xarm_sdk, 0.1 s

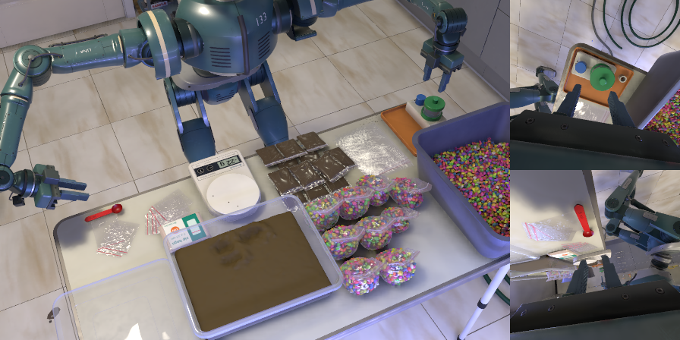R 298 -521 107, 2 80 -59, -100 3 0, 27. L 354 504 162, 0 1 -100, 98 19 0, 50. Base. Camera 1314 -442 1233, -61 24 -76, 39 92 -2
right.set_servo_cartesian([297.7, -520.8, 107.1, -179.6, 53.5, -91.1])
right.set_gripper_position(206)
left.set_servo_cartesian([354.4, 503.7, 161.5, -179.9, -0.6, 100.7])
left.set_gripper_position(383)
base.move(0.0, 0.0, 0.0)

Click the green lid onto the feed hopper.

right.set_servo_cartesian([297.6, -520.8, 107.0, -179.5, 53.5, -91.1])
left.set_servo_cartesian([332.1, 495.1, 188.4, -179.7, -0.5, 100.7])
base.move(0.0, 0.1, 0.0)
